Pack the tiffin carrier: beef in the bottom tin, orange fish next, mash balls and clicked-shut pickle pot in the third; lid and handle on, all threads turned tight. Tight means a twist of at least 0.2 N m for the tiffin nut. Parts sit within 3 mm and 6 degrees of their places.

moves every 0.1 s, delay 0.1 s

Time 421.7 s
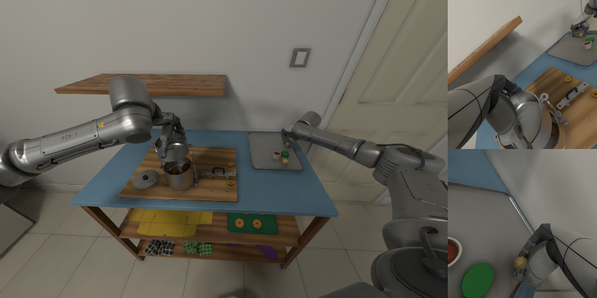C538 R593629429519598507469500595015t515526634i517567636m507547574r490545566e619569318 L454579361500600500484500401104t508520629i525393636m507395636r489396632e375555294 E486538

Lt492485503m500516499r501504500
L499500499t492485503
L499504500501500500500t492485503
L499509500502500500500t492485503
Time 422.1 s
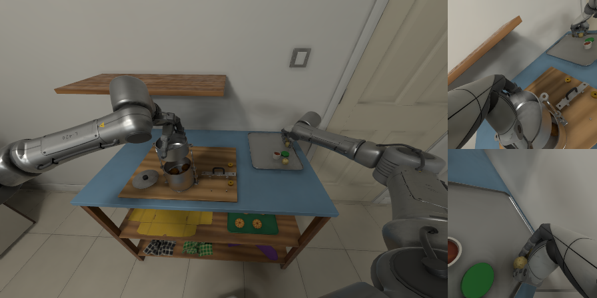C538 R593629429519598507469500595015t515526634i517567636m507547574r490545566e619569318 L454579361500600500484500401104t508520629i525392636m507394636r489396632e375556294 E486538

L499511500t492485503
L499509500t492485503
L500508499t492485503
L500508498t492485503
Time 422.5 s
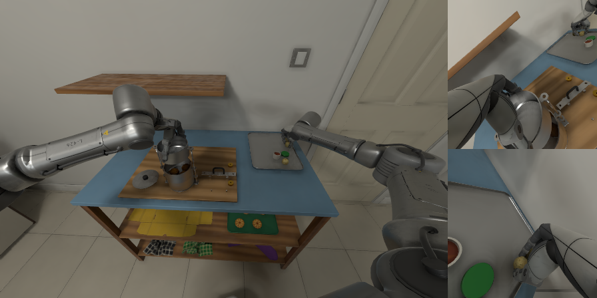C538 R593629429519598507469500595015t515526634i517567636m507547574r490545566e619569318 L454583362500600502483502401104t507521629i526393636m507394636r489396632e375559293 E486538

L499511498t492485503
L499515499t492485503r500505501
L499520499t492485503
L499522499t492485503m500516500
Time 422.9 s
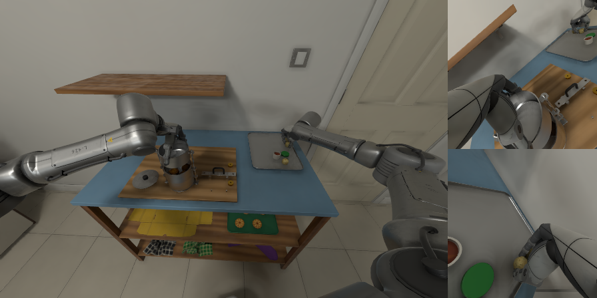C538 R593629429519598507469500595015t515526634i517567636m507547574r490545566e619569318 L454589362499600502483501401104t507521629i526393636m507394636r489396632e375562293 E486538

L499518499t492485503r501504500
L499512499t493485503
L500505499t493485503
Lt493485503
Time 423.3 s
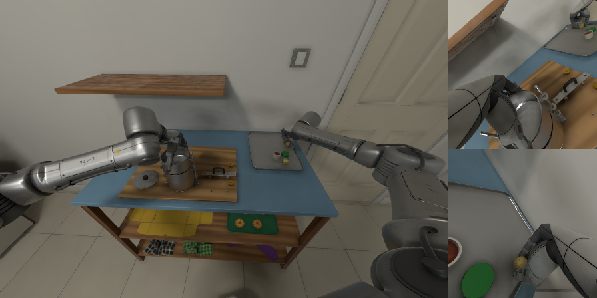C538 R593629429519598507469500595015t515526634i517567636m507547574r490545566e619569318 L454596362499600502484502401104t507521629i526393636m507394636r489396632e375567292 E486538

Lt493485503r500505501
Lt493485503
R499497498 Lt494488503i498514503m500512500r500504501
R499489498 Lt498496501i499505501m500504500r500501500
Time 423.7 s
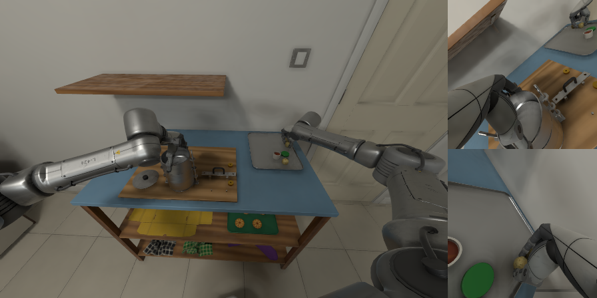C538 R593629429519598507469500595015t515526634i517567636m507547574r490545566e619569318 L454597362499600501484501401104t507520629i526393636m507394636r489396632e375568292 E486538

R499480499 L499499499t500500499i500501500m500499500r500499500
R497474498499500500500 Li500502501
R493474496498500501500 L499497498t500499500i500502501m500498500r500498500
R479477490498500503500 L499490498t500499500i499500500m500498500
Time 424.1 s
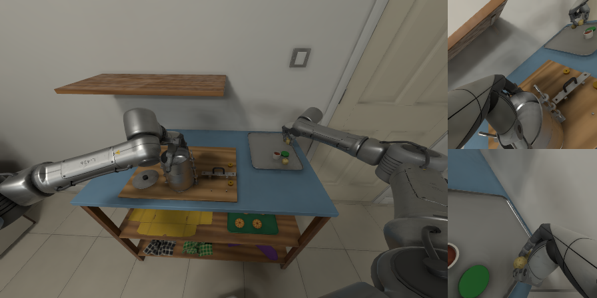C538 R592623429519598506469500595015t515526634i517567636m507547574r490545566e620566318 L454597362499600502483502401104t507523627i526390636m507393636r489395632e375568291 E486538

R464481484497500505500 L499481498t500502499i500498499m500496500r500496500
R449485478496500506500e495495506 L499472499t500503497i500488494m500491497r500491498
R440486475495501506500 L499468499t500502498i500488494m500487494r500487495
R436484474495501506500 L494475499500501500500t500499500i500489494r500489495
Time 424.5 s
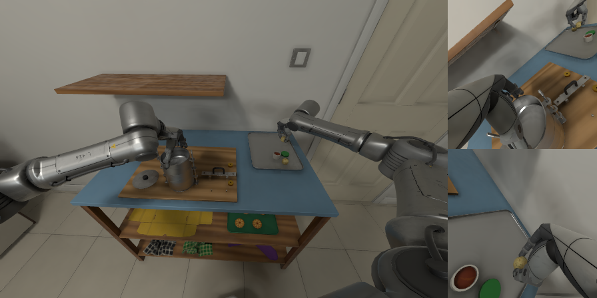C538 R582616424514599503469501595015t515526634i517567636m507547574r490545566e620563318 L454592362500600502483502401104t507523627i525391636m507390636r489392632e375564292 E486538

R435482474495500507500 L487488499t500499500r500492496
R435479474495500507500 L476504500500502500500t500498501i500497497m499498499
R435478473494500508500 L465516500500503500500
R436479472494500508500e479499517 L452524500500505500500r500499499e471508466
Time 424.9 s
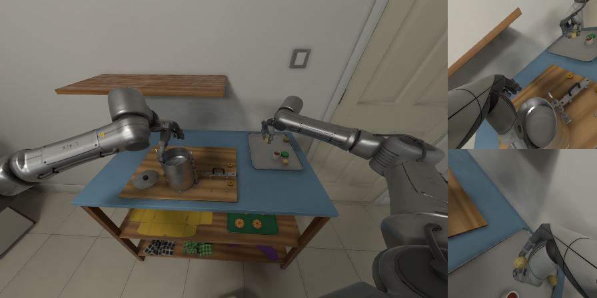C538 R553609413504600496469505595015t515526634i517567636m507547574r490545566e616563322 L449585362499600502482501402104t508521627i525380630m507378630r489378627e372560290 E486538

R436479472494500507500e477499518 L443526499500506499500e470508460
R437480472495500507500e474500519 L439528498500507499500e471508457
R436482472495499507500 L439529498499508500500
R436482474495499507500 L443526498499508500500
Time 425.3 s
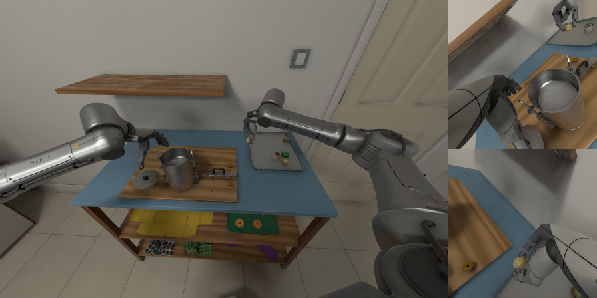C538 R526601401494599489469509595015t515526634i517567636m507547574r490545566e607563329 L428596362500600501473501404104t508520628i525379630m506378630r489377626e360564274 E486538

R436482475495499507500 L450523498500506500500
R436481477495500507500 L462517498500504500500
R436481477495500506500 L475511499500503501500
R437481475496499506500 L489505499
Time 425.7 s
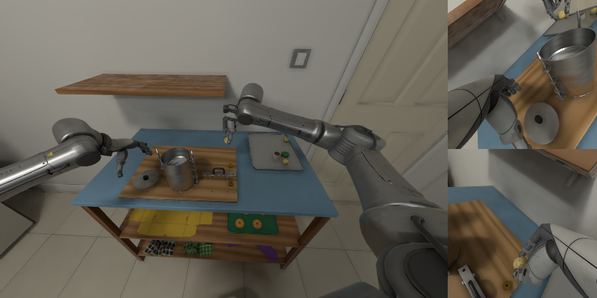C538 R503595392486597483467512594015t515526634i517567636m507547574r490545566e593564337 L409606362500600500465500406104t508520628i525379630m506378630r489377626e353565262 E486538

R438483472496499506500e457498514 L497501499i500499500
R441484467496500506500e457497512
R443484462497500506500e459500509
R447487457497499505500e460501507
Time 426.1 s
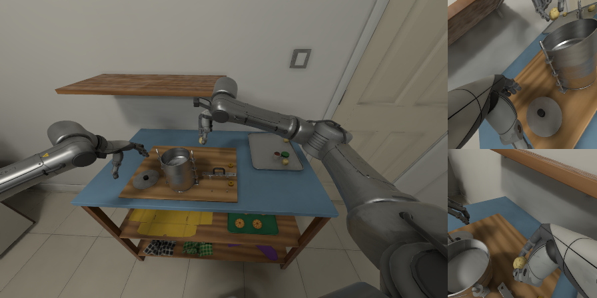C538 R473587380477594476465516592015t515526634i517567636m507547574r490545566e575563343 L404608362500600500463500407104t508520628i525378630m506378630r489377626e353565261 E486538

R450489455497499505500
R459496460497499505500
R470502468498500504500
R484511480498500503500
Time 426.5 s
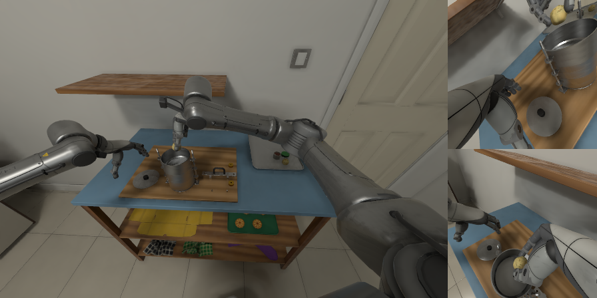C538 R452582362471592472463517591015t515526634i517567636m507547574r490545566e560564345 L404608362500600500463500407104t508520628i525378630m506378630r489377626e353564261 E486538

R494519490
R500527497
R501532499
R501530499500500501500
